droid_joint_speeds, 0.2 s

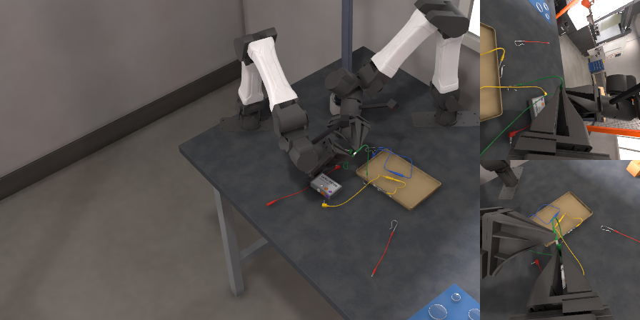R joints 23 17 102 52 46 100, 346 -14 132, -16 68 -71, 96 28 5, 6. L joints 73 5 132 -7 146 -93, 325 11 147, 92 -16 -36, 17 -65 74, 4. Camera 1558 -123 1343, -70 -11 -70, -6 99 -9

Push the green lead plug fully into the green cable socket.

[0.00, 0.00, 0.00, 0.07, 0.03, 0.00, 1.00, 0.00, 0.00, 0.00, -0.01, -0.04, 0.02, 1.00]
